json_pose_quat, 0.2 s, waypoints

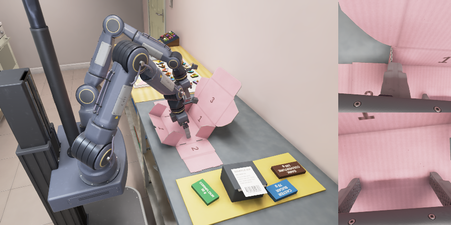R 472 -15 17, 27 0 -96, 0 -100 0, 105. L 550 130 101, 34 -8 -94, -2 -100 8, 0. Base. Camera 135 -818 708, 25 79 -56, 95 -31 0
{"right": {"position": [0.472, -0.015, 0.017], "rotation": [0.000, -0.991, -0.001, -0.135], "gripper": 0.105}, "left": {"position": [0.550, 0.130, 0.101], "rotation": [0.041, 0.984, -0.004, 0.174], "gripper": 0.000}, "base": [0.000, 0.000, 0.000]}

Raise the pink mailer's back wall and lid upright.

{"right": {"position": [0.472, -0.017, 0.003], "rotation": [0.000, -0.991, 0.001, -0.133]}, "left": {"position": [0.528, 0.130, 0.095], "rotation": [0.042, 0.980, -0.004, 0.193]}}
